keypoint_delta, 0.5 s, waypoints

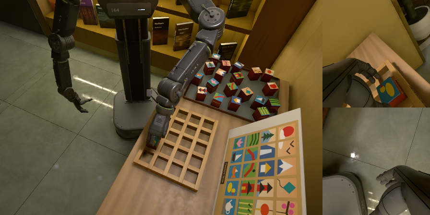R -446 1059 765, 63 61 48, -40 78 -48, 81, tips 13 -10 103, 18 89 104, 3 90 105, -11 90 102, -24 88 86. L 5 662 342, 0 100 0, 38 0 92, 49, tips 13 -9 105, 20 -70 106, 6 -70 106, -9 -35 48, -18 -35 43. Base. Camera 1608, 4 81 59, 100 -4 0

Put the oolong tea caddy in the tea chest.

R501500500t500500500i500500500r500500500 L652484617490500508507500493t500502500i500500500m500499500r500501507l501502506 B500500500
